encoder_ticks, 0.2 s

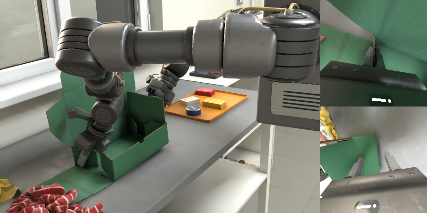R joints 78 39 -96 103 -38 -4 -25, 555 -108 79, 23 62 -75, -6 -76 -64, 61. L joints 92 16 -124 90 -47 -28 -21, 635 149 24, 51 0 -86, -4 -100 -2, 7. Torso joints 777. Base. Camera -43 932 547, 44 -83 -34, -89 -45 -4
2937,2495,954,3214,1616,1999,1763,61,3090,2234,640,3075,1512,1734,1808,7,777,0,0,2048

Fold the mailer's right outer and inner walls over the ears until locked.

3000,2398,909,3184,1509,1957,1842,55,3074,2231,634,3079,1550,1707,1787,0,776,0,0,2048
